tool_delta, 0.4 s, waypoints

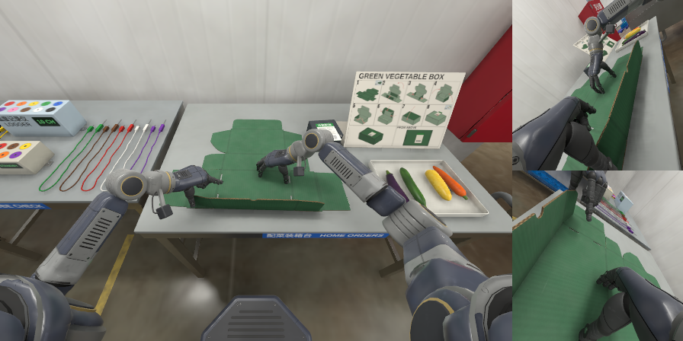R 65 574 450, -1 100 1, -94 -1 34, 88, tips 15 -4 125, 21 97 126, 3 100 125, -12 100 122, -28 100 105. L -158 525 349, 20 97 16, -75 26 -61, 71, tips 15 13 123, 15 -101 125, 6 -43 74, -10 -40 66, -21 -39 59. Base. Head 0 50. Camera 590, 0 77 64, 100 0 0

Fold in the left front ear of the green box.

R501498510501501500486t500504500i500499500m501497501r500500500l500500500 L496454513500507527498t500499501i500496499m500500500r500500500l500500500 B500500500 E500499
